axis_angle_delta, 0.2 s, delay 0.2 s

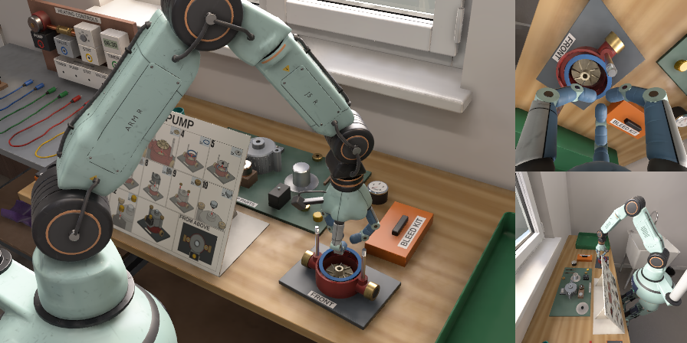R 358 -281 88, 0 0 -100, 98 18 0, 16, tips 0 -16 133, 14 8 133, -14 8 133. Base. Camera -443 -704 936, 63 50 -59, 57 -82 -7

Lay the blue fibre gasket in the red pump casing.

position: -0.1 0.3 -2.3; rotation: 0.00 0.00 1.00 4.5; gripper: 1.6; thumb: 0.0 0.0 0.0; index: 0.0 0.0 0.0; middle: 0.0 0.0 0.0
base: 0.0 0.0 0.0
